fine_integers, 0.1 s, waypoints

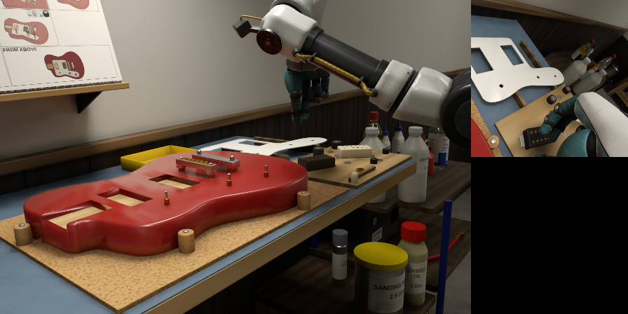R 457 -413 122, 0 0 -100, 15 -99 0, 21, tips 15 29 125, 24 65 125, 6 65 125, -10 40 66, -22 39 59. Base. Camera 221 414 258, 40 -89 -24, -91 -40 -4
45738,-41276,12247,-31305,-2322,-32,2122,1503,2892,12471,2420,6511,12509,639,6516,12523,-987,4034,6564,-2152,3928,5916,0,0,0

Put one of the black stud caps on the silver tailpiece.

41597,-48034,12260,-31387,-1444,13,2109,1522,2924,12461,2418,6421,12598,633,6474,12510,-993,4130,6471,-2132,3932,5883,-6,-13,-2
